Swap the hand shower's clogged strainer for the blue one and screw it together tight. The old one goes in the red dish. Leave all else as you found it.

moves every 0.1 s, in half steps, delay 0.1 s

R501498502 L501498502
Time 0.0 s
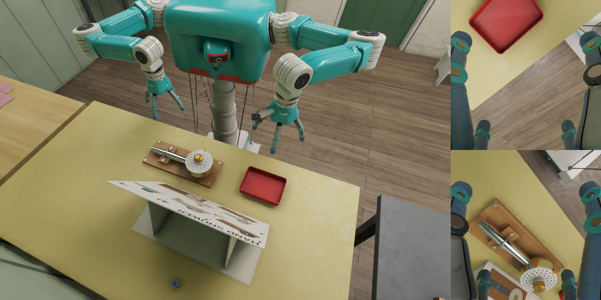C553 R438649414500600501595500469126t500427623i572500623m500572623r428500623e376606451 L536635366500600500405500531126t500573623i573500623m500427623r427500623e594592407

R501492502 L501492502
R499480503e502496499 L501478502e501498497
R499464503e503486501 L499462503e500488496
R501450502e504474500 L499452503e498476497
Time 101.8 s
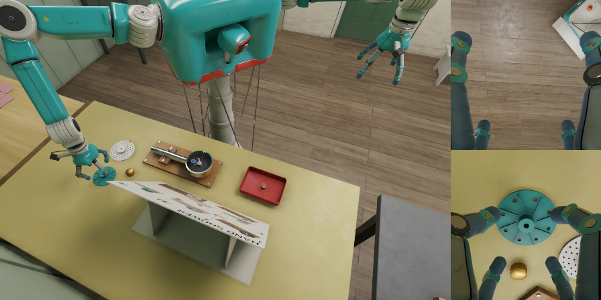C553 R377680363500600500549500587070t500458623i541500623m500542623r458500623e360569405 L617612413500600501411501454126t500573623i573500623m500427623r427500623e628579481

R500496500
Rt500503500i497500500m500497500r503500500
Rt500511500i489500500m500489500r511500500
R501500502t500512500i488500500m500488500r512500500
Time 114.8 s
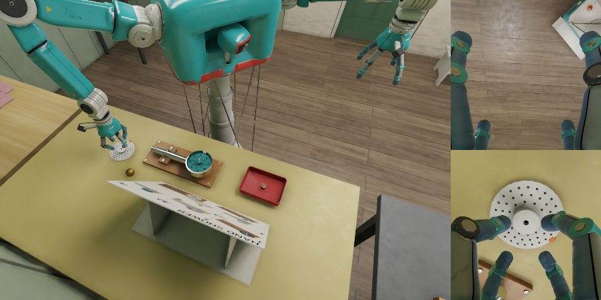C553 R388679393500600500552500585046t500470623i530500623m500530623r470500623e365557405 L617612413500600501411501455126t500573623i573500623m500427623r427500623e628579481

R496510500503504498500
R494524499507508496500
R496536500506506494500
R498538501502504496500t500504500i496500500m500497500r504500500
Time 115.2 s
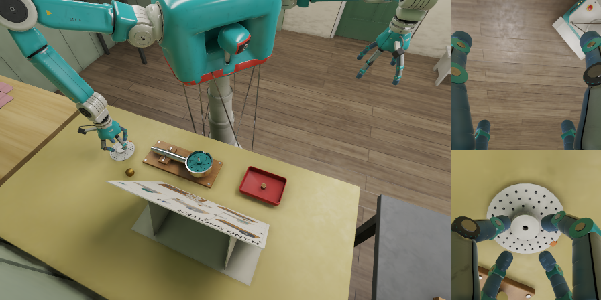C553 R387685393503600504555495583046t500470623i530500623m500530623r470500623e362563405 L617612413500600501411501455126t500573623i573500623m500427623r427500623e628579481

R500528500502502499500t500505500i495500500m500496500
R500516500i495500500r504500500
R500506500t500505500i495500500m500496500r504500500
Rt500505500i495500500m500496500r504500500
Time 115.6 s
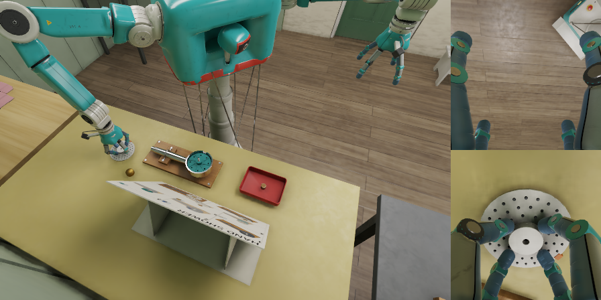C553 R387689393503600505556494583037t500476623i524500623m500526623r474500623e360569406 L617612413500600501411501454126t500573623i573500623m500427623r427500623e628579481

Rt500505500i495500500m500496500r504500500
Rt500501500i495500500m500496500r505500500
R499490503498500501500t500503499i495500498m500496499r504500499
R499480503497500502500t500508496i488500494m500489495r511500495
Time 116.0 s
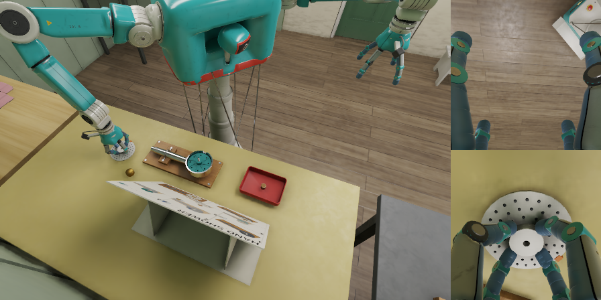C553 R387689393503600504556495583032t500478623i522500624m500524623r477500624e360568406 L617612413500600501411501454126t500573623i573500623m500427623r427500623e628579481

R501474502495500503500t500513493i481500490m500482491r518500491
R501472502493500504500t500514493i480500490m500481491r519500490
R500480500495500503500t500513494i481500491
Rr518500492
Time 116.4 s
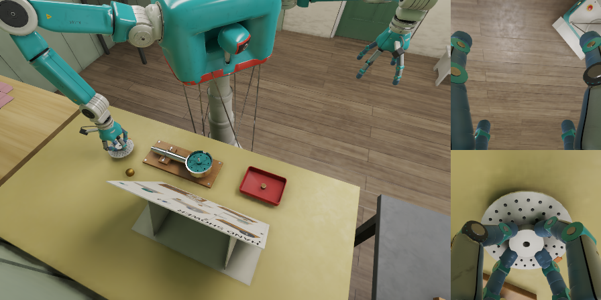C553 R387684393500600500556500583029t500480622i521500623m500523622r478500622e363562405 L617612413500600501411501454126t500573623i573500623m500427623r427500623e628579481

hold
hold
hold
R499480503
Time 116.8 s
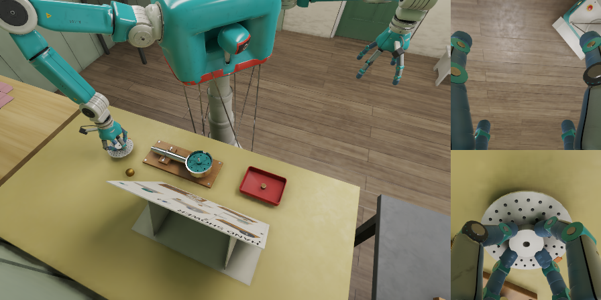C553 R387684393500600500556500583029t500480622i521500623m500523622r478500622e363562405 L617612413500600501411501455126t500573623i573500623m500427623r427500623e628579481

R499458503500498500500
R501434502
R507418500500498500500
R521422496500496500500
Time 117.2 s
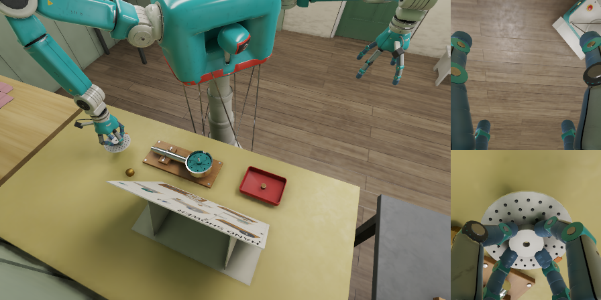C553 R387671393500600500555500584029t500480622i521500623m500523622r478500622e373546405 L617612413500600501411501454126t500573623i573500623m500427623r427500623e628579481

R540436492e563436503
R560456486500498500500e516474514
R577476480502496499500e484508508
R589490477e478532483
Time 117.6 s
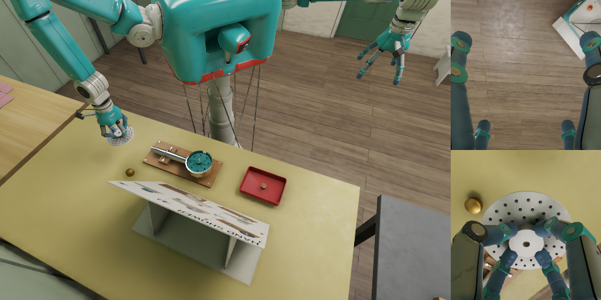C553 R400661390500600500552500585029t500480622i521500623m500523622r478500622e379539406 L617612413500600501411501454126t500573623i573500623m500427623r427500623e628579481

R594498473500498500500e467556471
R573498480500498500500e457566480
R545498488499498498500e452566492
R532498491e448574500
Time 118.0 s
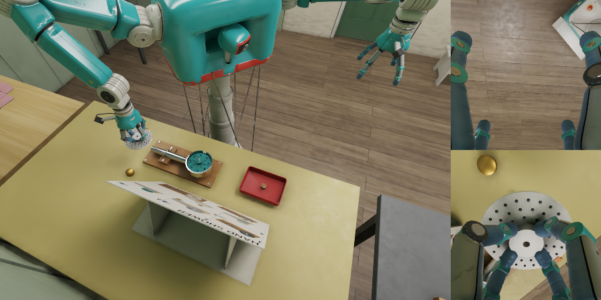C553 R416661385500600501551499586029t500480622i521500623m500523622r478500622e371552402 L617612413500600501411501454126t500573623i573500623m500427623r427500623e628579481

R524496489e429610514
R527496490e427648515
R531498492e454642503
R541500490e489634483
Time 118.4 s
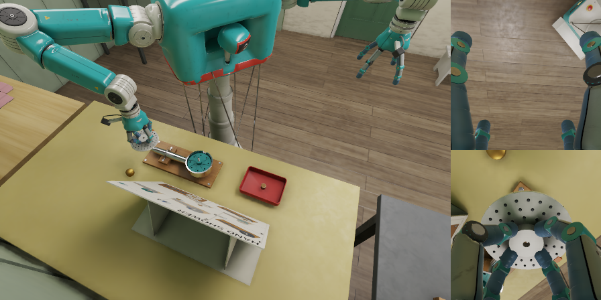C553 R422661383501600500551499586029t500480622i521500623m500523622r478500622e358580403 L616612413500600501411501455126t500573623i573500623m500427623r427500623e628579481

R560498483
R577498480500498500500
R590498474500496500500
R597498474
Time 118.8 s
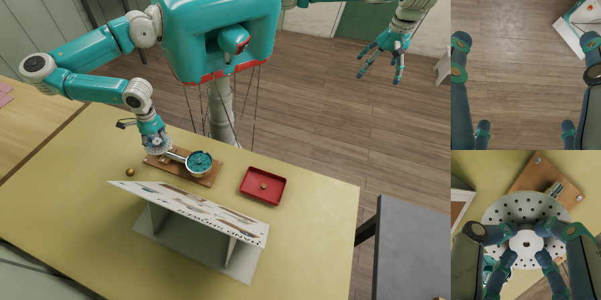C553 R439661378501600501549499587029t500480622i521500623m500523622r478500622e367607391 L617612413500600501411501455126t500573623i573500623m500427623r427500623e628579481

R603496473500498500500
R601496472e601542436
R594502473499496498500e591516445
R585510477
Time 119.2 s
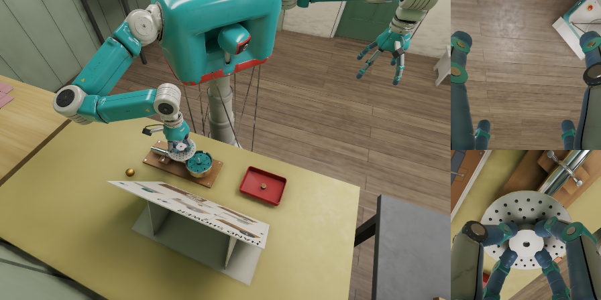C553 R461661372500600501547499588029t500480622i521500623m500523622r478500622e389617377 L617612413500600501411501454126t500573623i573500623m500427623r427500623e628579481

R557520485
R531526492
R511518498
hold
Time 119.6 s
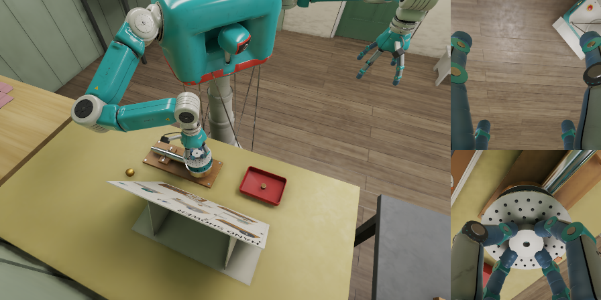C553 R470666369501600501547499588029t500480622i521500623m500523622r478500622e398621374 L617612413500600501411501455126t500573623i573500623m500427623r427500623e628579481

hold
hold
R498498501
R498502501
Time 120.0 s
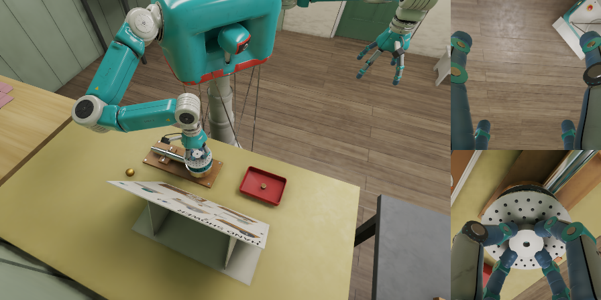C553 R470666369501600500547499588029t500480622i521500623m500523622r478500622e397622374 L617612413500600501411501455126t500573623i573500623m500427623r427500623e628579481

R499506503
R501508502
R501508502
R501508502
